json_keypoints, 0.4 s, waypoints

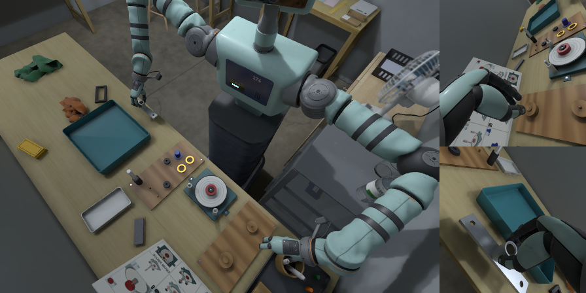R 282 -444 83, 0 0 -100, 100 8 0, 19, tips 13 22 104, 17 55 105, 3 53 105. L 486 343 197, 9 -15 -98, -50 85 -17, 9, tips 13 -28 105, 18 -50 106, 3 -50 105. Base. Camera 609 209 850, -41 -24 -88, -58 81 5
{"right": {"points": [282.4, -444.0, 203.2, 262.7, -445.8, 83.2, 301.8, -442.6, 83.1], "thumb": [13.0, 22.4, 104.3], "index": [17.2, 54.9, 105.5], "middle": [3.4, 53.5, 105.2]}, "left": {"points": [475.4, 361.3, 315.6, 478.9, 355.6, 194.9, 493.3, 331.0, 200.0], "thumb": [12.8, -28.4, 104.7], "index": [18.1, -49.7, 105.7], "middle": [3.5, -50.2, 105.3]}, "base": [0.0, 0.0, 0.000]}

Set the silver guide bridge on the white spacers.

{"right": {"points": [318.0, -386.1, 233.5, 306.0, -387.1, 113.5, 329.6, -385.1, 113.5], "thumb": [14.0, 40.4, 98.3], "index": [17.3, 41.8, 101.5], "middle": [3.4, 48.5, 103.2]}, "left": {"points": [475.6, 362.2, 315.2, 479.0, 356.3, 194.5, 493.5, 331.7, 199.6], "thumb": [12.5, -28.8, 104.7], "index": [18.1, -49.8, 105.7], "middle": [3.5, -50.3, 105.3]}}
